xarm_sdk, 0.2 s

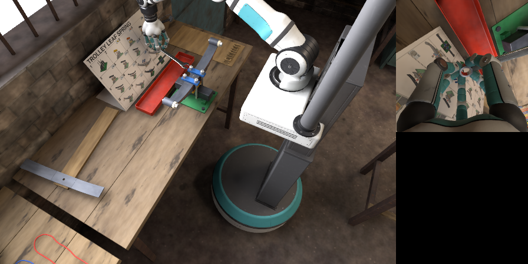R 714 -66 1010, -12 5 -99, -6 100 6, 18, tips 0 -14 145, 23 -9 145, 14 20 146, -8 10 145, -11 -4 145. Base. Camera 30 793 1923, 25 -47 -85, -88 -47 0
arm.set_servo_cartesian([713.9, -65.6, 1009.6, 176.7, -6.6, -176.4])
arm.set_gripper_position(97)
arm.move_thumb(0.0, -14.3, 144.7)
arm.move_index(23.4, -8.9, 145.3)
arm.move_middle(14.1, 19.6, 145.6)
arm.move_ring(-8.1, 9.7, 144.5)
arm.move_little(-10.8, -4.5, 145.2)
base.move(0.0, 0.0, 0.0)

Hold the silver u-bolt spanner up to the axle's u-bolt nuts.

arm.set_servo_cartesian([708.5, -65.9, 1008.6, 176.1, -7.1, -176.5])
arm.set_gripper_position(16)
arm.move_thumb(2.0, -3.7, 138.3)
arm.move_index(-3.3, 4.6, 126.6)
arm.move_middle(1.9, -6.6, 127.6)
arm.move_ring(4.1, 5.6, 138.6)
arm.move_little(-0.9, -3.4, 140.3)
base.move(0.1, 0.0, 0.0)
